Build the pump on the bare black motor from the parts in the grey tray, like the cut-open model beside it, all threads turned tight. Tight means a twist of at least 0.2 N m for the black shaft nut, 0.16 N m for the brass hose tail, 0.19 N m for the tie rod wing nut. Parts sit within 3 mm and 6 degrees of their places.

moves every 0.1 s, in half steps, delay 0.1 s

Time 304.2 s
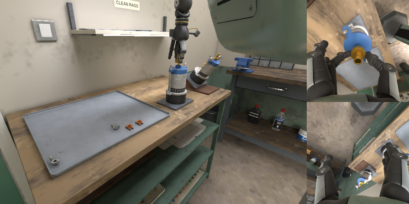C525 R599499401500600500400500497126t500425645i523574647m500574647r477574647e659407358 L532529443500600500519500402032t500526644i523422645m500477646r477416643e486438388

L498506496m500512496
L498508496
L500508497
L500508497
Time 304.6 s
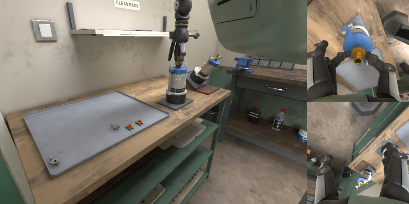C525 R599499401500600500400500497126t500425645i523574647m500574647r477574647e659407358 L532532443500600500519500402032t500526644i523422645m500477646r477416643e486440388

L500506497
L498504496
hold
hold
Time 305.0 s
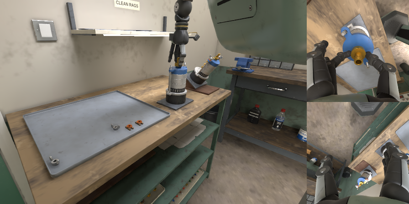C525 R599499401500600500400500497126t500425645i523574647m500574647r477574647e659407358 L533533443500600500519500402032t500527644i523422645m500477646r477416643e486441388

L500498497500512500500
L501498496500526500500
L501498496500550500500
L501498496500574500500
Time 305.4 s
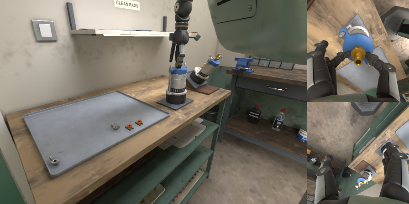C525 R599499401500600500400500497126t500425645i523574647m500574647r477574647e659407358 L533533443500600500505500400032t500527644i523422645m500477646r477416643e486440388

L501498496500594500500e518476495
L501498496500608500500
L501498496498616499500
L501498496498614499500e519478494
